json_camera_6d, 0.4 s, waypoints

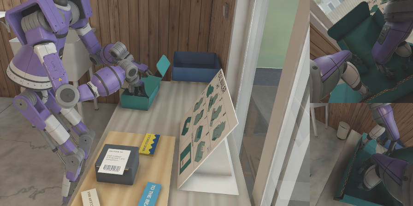R -100 -16 1371, -3 92 40, 39 -35 85, 21, tips 15 29 124, 24 66 125, 6 64 125, -10 40 66. L -61 -101 1435, 17 89 41, -96 6 28, 88, tips 16 5 125, 24 -97 126, 7 -98 126, -10 -40 66. Base. Camera 646, 1 -88 -47
{"right": {"position": [-0.100, -0.016, 1.371], "rotation": [-0.919, -0.182, 0.350, 0.394, -0.353, 0.849], "gripper": 0.021, "thumb": [0.015, 0.029, 0.124], "index": [0.024, 0.066, 0.125], "middle": [0.006, 0.064, 0.125], "ring": [-0.010, 0.040, 0.066]}, "left": {"position": [-0.061, -0.101, 1.435], "rotation": [-0.221, 0.445, -0.868, -0.959, 0.060, 0.275], "gripper": 0.088, "thumb": [0.016, 0.005, 0.125], "index": [0.024, -0.097, 0.126], "middle": [0.007, -0.098, 0.126], "ring": [-0.010, -0.040, 0.066]}, "base": [0.000, 0.000, 0.000]}

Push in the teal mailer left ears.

{"right": {"position": [-0.101, -0.005, 1.374], "rotation": [-0.919, -0.184, 0.350, 0.393, -0.333, 0.857], "gripper": 0.029, "thumb": [0.015, 0.029, 0.124], "index": [0.027, 0.081, 0.128], "middle": [0.006, 0.065, 0.125], "ring": [-0.010, 0.040, 0.066]}, "left": {"position": [-0.078, -0.139, 1.419], "rotation": [-0.240, 0.440, -0.865, -0.970, -0.088, 0.225], "gripper": 0.077, "thumb": [0.015, -0.005, 0.127], "index": [0.024, -0.094, 0.127], "middle": [0.006, -0.094, 0.126], "ring": [-0.010, -0.040, 0.064]}, "base": [0.000, 0.000, 0.000]}
